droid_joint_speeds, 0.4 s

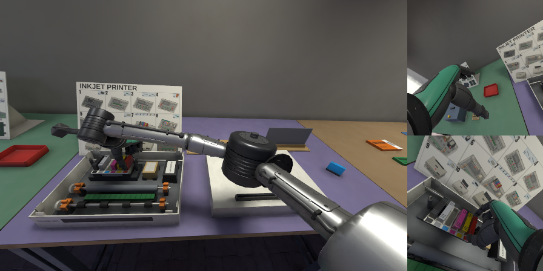R joints 90 2 -79 73 41 -92 83, 596 77 71, -2 2 -100, 96 -29 -2, 28, tips 14 17 124, 18 74 125, 6 45 63, -10 43 56, -22 41 51. L joints 78 70 -19 104 68 -88 20, 529 394 375, 34 1 -94, -94 -1 -34, 96, tips 15 12 123, 21 -106 124, 4 -106 125, -13 -107 122, -28 -104 102. Torso joints 196. Base. Camera 167 -31 439, 78 -30 -55, -32 -94 6

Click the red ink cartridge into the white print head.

[0.09, 0.04, -0.06, 0.13, -0.01, -0.03, 0.10, 0.85, -0.006, -0.085, 0.029, -0.004, 0.083, 0.035, 0.000, 0.000, 0.000, 0.000, 0.000, 0.000, 0.000, 0.000, 0.000, 0.00, 0.02, 0.02, 0.02, 0.01, -0.01, 0.01, 0.00, 0.000, 0.000, 0.000, 0.000, 0.000, 0.000, 0.000, 0.000, 0.000, 0.000, 0.000, 0.000, 0.000, 0.000, 0.000, -0.001, 0.000, 0.000, 0.000]
